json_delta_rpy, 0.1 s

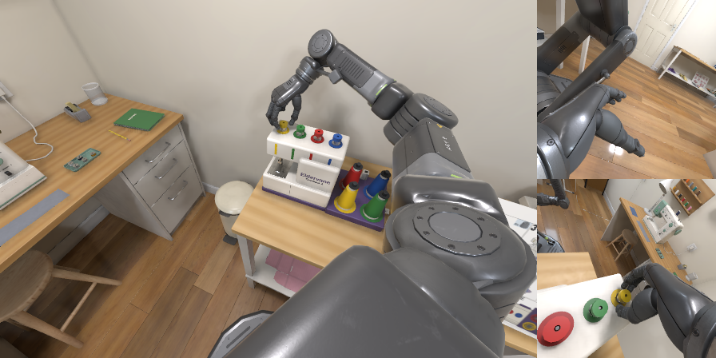R 481 -436 1023, 0 1 -100, 32 95 1, 33, tips 15 23 124, 23 70 125, 6 71 126, -10 40 66, -21 39 60. L -83 334 540, -77 44 -47, 51 86 -3, 96, tips 15 12 123, 21 -106 124, 4 -106 125, -13 -107 122, -28 -104 102. Base. Head -37 49. Camera 60 -49 1418, 51 -40 -76, -61 -80 1

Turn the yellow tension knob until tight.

{"right": {"position": {"x": 0.3, "y": 0.1, "z": -0.2}, "rotation": {"roll": 0.0, "pitch": 0.0, "yaw": -0.5}, "grip": 0.25, "thumb": {"thumb_x": 0.0, "thumb_y": 3.0, "thumb_z": 0.0}, "index": {"index_x": 0.0, "index_y": -5.0, "index_z": 0.0}, "middle": {"middle_x": 0.0, "middle_y": -4.0, "middle_z": 0.0}}}
